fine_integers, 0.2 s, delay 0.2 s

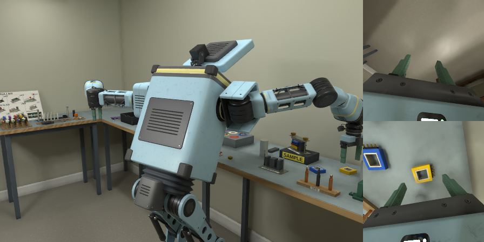R 528 -606 70, -1 0 -100, 89 -46 -1, 92. L 119 815 173, 0 0 -100, -91 -41 0, 64. Base. Camera -1022 -789 541, 77 60 -20, 62 -79 -1
52751,-60582,7001,-26842,-16223,115,9241,11923,81485,17348,-26412,16991,10,6403,0,0,0

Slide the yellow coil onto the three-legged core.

53096,-60547,2146,-26772,-16340,115,9241,11948,81458,17355,-26414,16991,18,6403,-3,4,0
